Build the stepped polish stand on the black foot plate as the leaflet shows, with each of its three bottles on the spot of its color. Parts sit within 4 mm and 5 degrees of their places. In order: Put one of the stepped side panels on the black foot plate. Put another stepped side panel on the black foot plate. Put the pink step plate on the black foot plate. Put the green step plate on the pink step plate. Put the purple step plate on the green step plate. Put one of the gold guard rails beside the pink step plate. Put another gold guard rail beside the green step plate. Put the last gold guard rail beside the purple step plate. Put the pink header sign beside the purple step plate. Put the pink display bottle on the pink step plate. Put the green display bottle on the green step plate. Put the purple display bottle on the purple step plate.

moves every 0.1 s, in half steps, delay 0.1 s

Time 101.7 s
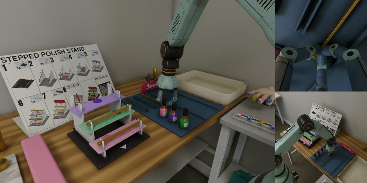C523 R533589428496600502572501569000t500491644i505505643m495505643e553460373

Rt500507497i492495495m508495495
Rt500499500i501500500m499500500
Rt500497500i503501500m497502500
Rt500495500i504502500m496502500
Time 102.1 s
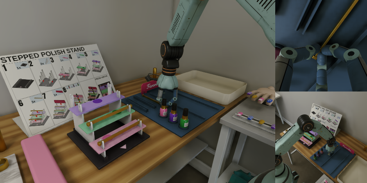C523 R533588428496600502573501569003t500489645i506506644m493506644e553460373

Rt500491500i508504501m492503501
Rt500489501i510504502m492503502
Rt500489501m492503502
Rt500492502m495502502
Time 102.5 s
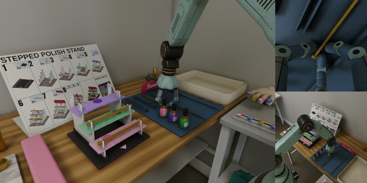C523 R533588428496600502573501569020t500480645i514510645m486509645e553460373

Rt500494502i503500501m496502502
Rt500502500i496497499m502498500
Rt500511496i487492494m511493495
Rt500518492i480488488m519489489
